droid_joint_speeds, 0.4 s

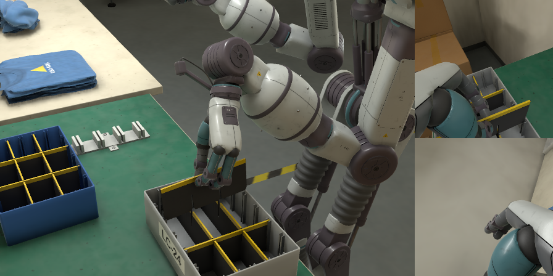R joints -16 8 42 140 47 -29 76, 439 -478 380, 91 42 6, 42 -91 0, 119, tips 21 -14 152, 30 130 154, 6 130 155. L joints 13 -2 -19 130 -43 -115 87, 502 165 167, 34 -9 -93, -7 -99 7, 0, tips 23 -49 151, 30 -68 151, 6 -67 147. Torso joints 549. Camera 888 953 812, -38 -76 -53, -89 45 0

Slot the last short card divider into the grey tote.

[0.00, 0.00, 0.00, 0.00, 0.00, 0.00, 0.00, 0.00, 0.000, 0.000, 0.000, 0.000, 0.000, 0.000, 0.000, 0.000, 0.000, -0.15, 0.09, -0.05, 0.02, 0.03, 0.22, 0.24, 1.00, 0.000, 0.000, 0.000, 0.000, 0.000, 0.000, 0.000, 0.000, 0.000, 0.001]
